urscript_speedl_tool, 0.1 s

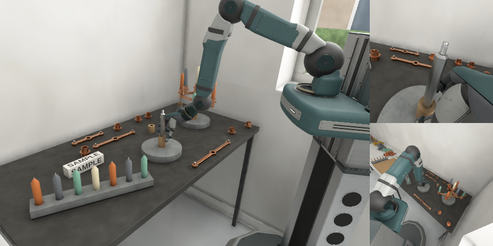R -63 501 987, -37 88 -29, -61 0 80, 29, tips 15 16 125, 15 77 125, 6 43 70. Base. Camera 1342, 3 40 92, 100 -7 0

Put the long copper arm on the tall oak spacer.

speedl(in_tool([0.000, 0.000, 0.000, 0.00, 0.00, 0.00]), a=5)
rq_move(177)
set_thumb([0.000, 0.000, 0.000])
set_index([0.000, 0.000, 0.000])
set_middle([0.000, 0.000, 0.000])
set_base([0.000, 0.000, 0.00])
